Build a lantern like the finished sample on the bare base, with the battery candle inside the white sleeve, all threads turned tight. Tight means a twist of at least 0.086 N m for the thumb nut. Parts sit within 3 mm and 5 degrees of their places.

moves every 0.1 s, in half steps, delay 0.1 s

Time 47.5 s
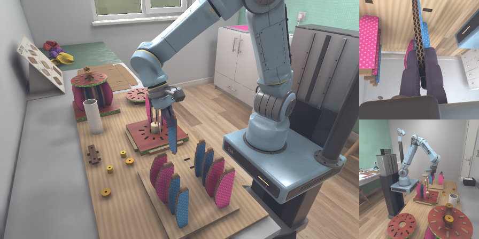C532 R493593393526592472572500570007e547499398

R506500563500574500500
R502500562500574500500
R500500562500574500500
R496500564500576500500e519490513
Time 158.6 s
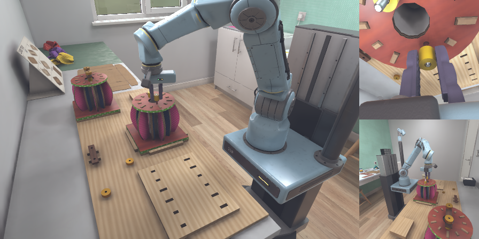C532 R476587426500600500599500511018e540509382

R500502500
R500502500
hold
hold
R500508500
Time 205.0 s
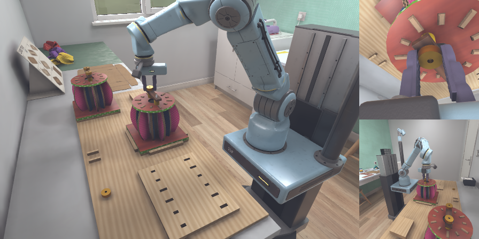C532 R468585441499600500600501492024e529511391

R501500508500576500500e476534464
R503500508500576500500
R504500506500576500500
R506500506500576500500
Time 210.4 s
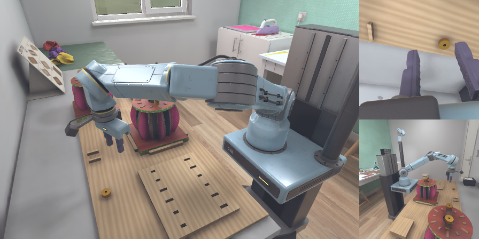C532 R445608373500600500586500449040e524549353

R464578410500446502500
R474556436498462500500
R486528469500482500500
R493510490500492502500
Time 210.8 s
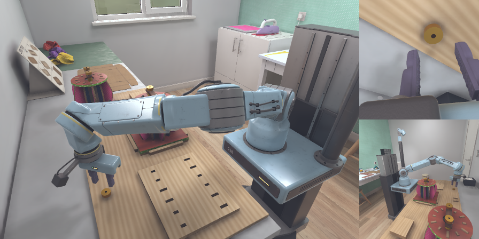C532 R439620358500600501597501476040e520558352

hold
hold
hold
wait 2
R502508502
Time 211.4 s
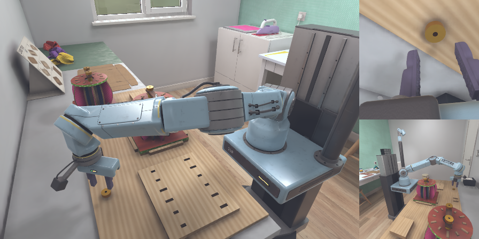C532 R439621358499600500597501477040e520558352

R502518502e501516492
R504536502
R506548504
R506542504
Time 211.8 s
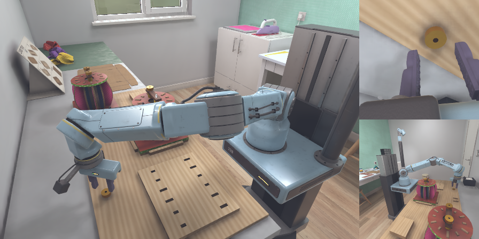C532 R439627358499600501597501477040e520562350

R504524502500500500493
R506510498
R508504497500500500483
hold
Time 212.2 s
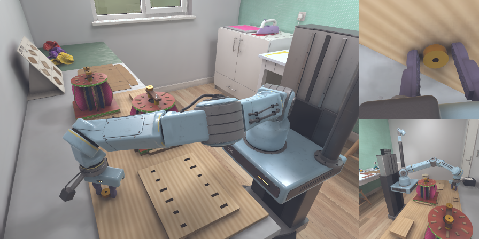C532 R441632358499600500597501477030e521564349

R502500500
hold
R500498500
R500490500500500500496
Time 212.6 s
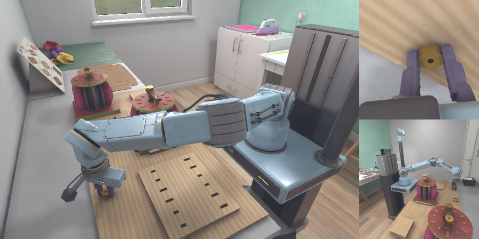C532 R441631358499600500597501477025e521563348

R500474500
R504444504500494500500
R505414510500484500500
R513398523500462500500
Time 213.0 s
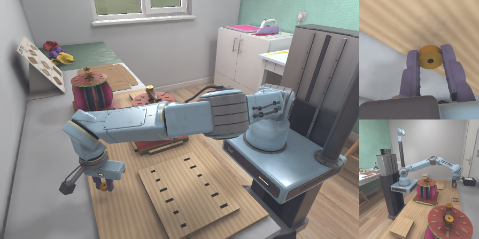C532 R442620359499600500599501483025e522555351

R520394535500440498500e522410535
R527390544500428498500
R527392548500424500500
R527392548500420500500
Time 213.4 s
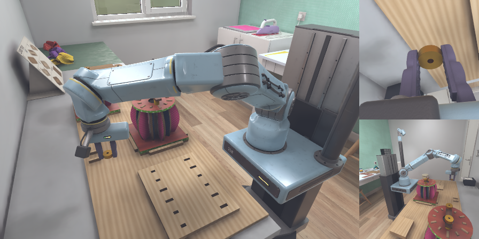C532 R447596368499600500594501533025e528534360

R527398548500420498500
R527420548502420498500
R529446548502418500500e529440554
R527476546500422500500e525452546
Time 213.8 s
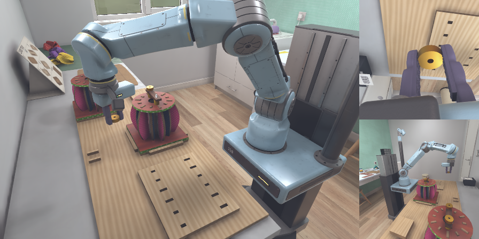C532 R453579379499600500558500581025e534517374

R527492546500420500500e521456549
R527500546500422500500e519462549
R527500548500420500500e519464551
R527498548500422500500e519466551
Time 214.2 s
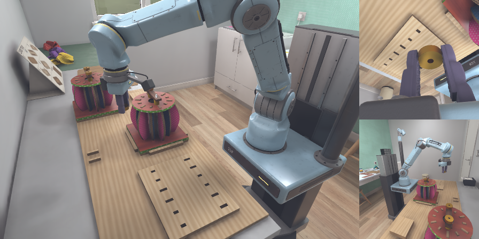C532 R459578389499600500501500600025e539508385

R527500546500422500500e519470549
R527500546500420500500
R527500548502420500500
R527498548502422500500
